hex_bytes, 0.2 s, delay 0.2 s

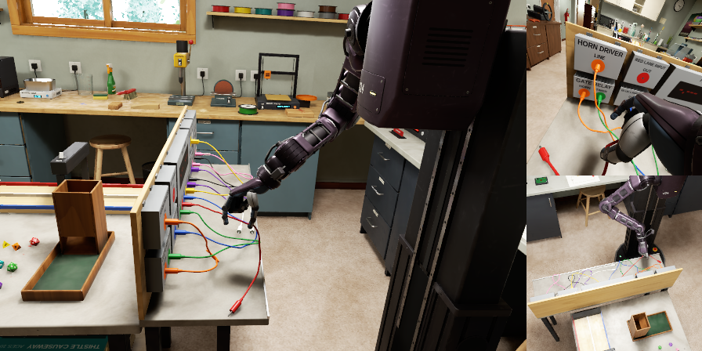R -34 453 811, -11 93 -36, -96 -1 28, 29, tips 7 11 104, 17 68 106, 6 37 58, -8 35 51, -18 34 46. Base. Camera 611, 2 38 93, 100 -6 0

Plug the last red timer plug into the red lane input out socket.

81B814764837853789957800800800800800800800800800800800800800800800800800800
